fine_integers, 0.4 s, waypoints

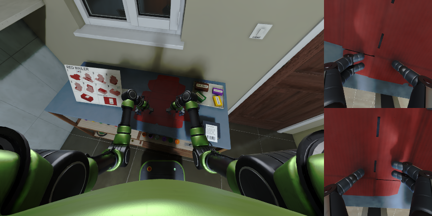R 517 -99 23, 0 -1 -100, -2 -100 1, 58, tips 0 -38 138, 12 37 140, -12 37 140. L 522 139 23, 0 0 -100, -1 -100 0, 59, tips 0 39 139, 12 -37 140, -12 -37 139. Base. Camera 101 1 833, 50 0 -87, 1 -100 0
51717,-9906,2291,31326,-283,-65,5777,0,-3825,13781,1152,3662,13979,-1151,3662,13975,52156,13922,2276,-31390,198,74,5883,0,3908,13929,1151,-3715,14018,-1152,-3655,13920,0,0,0

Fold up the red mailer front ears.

46681,-12257,2769,31800,-2078,75,4442,0,-2978,12927,1152,3045,13152,-1152,3046,13148,51186,18504,2754,-31970,2108,166,4578,0,3113,13030,1152,-3102,13172,-1152,-3041,13152,23,11,0
